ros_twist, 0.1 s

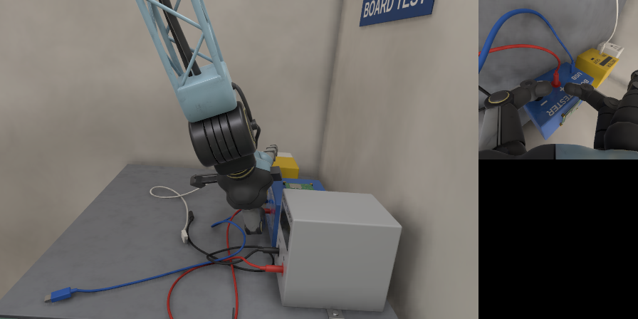R 861 -187 67, 62 40 -68, 39 60 70, 19, tips 0 -23 158, 30 124 157, 0 20 160, -30 124 157. Camera 413 -744 378, 55 79 -29, 83 -55 7

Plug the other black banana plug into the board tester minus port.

twist: {linear: {x: -0.013, y: 0.000, z: 0.041}, angular: {x: -0.23, y: -0.10, z: 0.29}}
gripper: {position: 0.019}
thumb: {thumb_x: 0.000, thumb_y: 0.000, thumb_z: 0.000}
index: {index_x: 0.000, index_y: 0.000, index_z: 0.000}
middle: {middle_x: 0.000, middle_y: 0.000, middle_z: 0.000}
ring: {ring_x: 0.000, ring_y: 0.000, ring_z: 0.000}
